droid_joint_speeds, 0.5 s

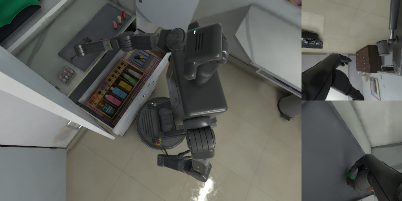R joints 53 30 -44 37 5 -83 58, 522 -537 740, -44 -24 -87, 47 -88 0, 2, tips 15 34 124, 17 59 125, 6 44 68, -10 40 61, -21 40 55. L joints -15 30 -32 68 41 -115 42, -105 310 617, -92 -21 34, 40 -45 80, 96, tips 15 12 123, 21 -106 124, 4 -106 125, -13 -107 122, -28 -104 102. Torso joints 291. Base. Camera 267 235 1815, -11 -28 -95, -99 14 7

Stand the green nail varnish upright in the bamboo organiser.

[0.05, -0.01, 0.02, 0.02, 0.00, -0.04, -0.02, 1.00, 0.000, 0.000, 0.000, 0.000, 0.000, 0.000, 0.000, 0.000, -0.006, 0.000, 0.002, -0.003, -0.001, 0.003, -0.005, 0.00, 0.00, 0.00, 0.00, 0.00, 0.00, 0.00, 0.00, 0.000, 0.000, 0.000, 0.000, 0.000, 0.000, 0.000, 0.000, 0.000, 0.000, 0.000, 0.000, 0.000, 0.000, 0.000, 0.000, 0.000, 0.000, 0.000]
